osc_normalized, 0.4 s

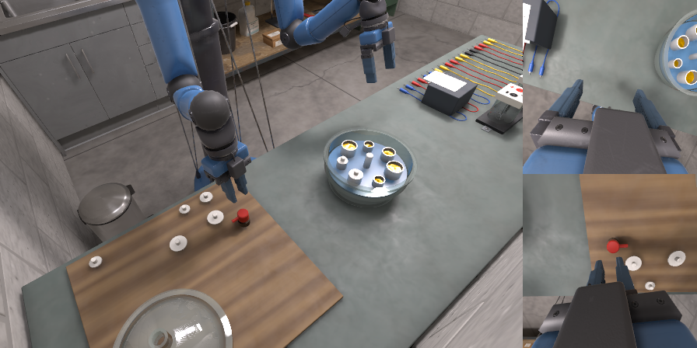R 476 -348 101, 17 1 -99, -2 -100 -1, 24. L 508 209 184, 39 0 -92, 0 -100 0, 94. Base. Camera 850 -601 663, -49 44 -75, 71 70 -5

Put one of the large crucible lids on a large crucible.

[-0.199, -0.291, -0.123, -0.004, 0.000, -0.011, 0.49, 0.000, 0.000, 0.000, 0.000, 0.000, 0.000, -1.00, 0.000, 0.000, 0.000]
